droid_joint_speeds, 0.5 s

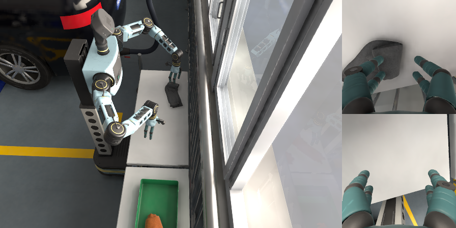R joints 78 71 -103 132 -110 74 -6, 335 -237 124, 0 0 -100, -35 -94 0, 112, tips 18 -66 131, 19 66 131, -19 66 131, -19 -66 131. L joints 81 55 -112 87 95 -60 -86, 468 296 56, -6 -12 -99, 42 90 -14, 60, tips 19 38 131, 19 -38 131, -19 -38 131, -19 38 131. Torso joints 728. Base. Camera 459 -1157 1462, 0 62 -79, 100 3 2

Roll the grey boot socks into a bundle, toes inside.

[0.00, 0.00, 0.00, 0.00, 0.00, 0.00, 0.00, 0.00, 0.000, 0.000, 0.000, 0.000, 0.000, 0.000, 0.000, 0.000, 0.000, 0.000, 0.000, 0.000, -0.16, -0.13, 0.01, -0.19, 0.00, 0.10, -0.17, 0.63, 0.000, -0.016, 0.000, 0.000, 0.014, 0.000, 0.000, 0.014, 0.000, 0.000, -0.014, 0.000, 0.000, 0.000, 0.000, 0.000]
